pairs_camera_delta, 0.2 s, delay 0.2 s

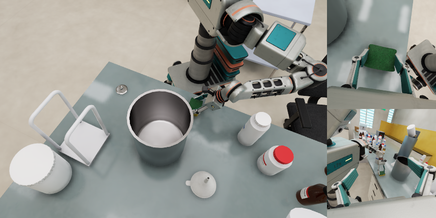R -64 -654 967, 60 76 -25, -67 30 -67, 144. L 166 -19 1134, -53 21 82, 39 -79 46, 77. Camera 999, 1 -50 -86

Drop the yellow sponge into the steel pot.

R: position x=+0 y=+0 z=+0 | L: position x=-2 y=-30 z=-54 rotation rx=+1.4 ry=-3.0 rz=-2.7 grip=-1
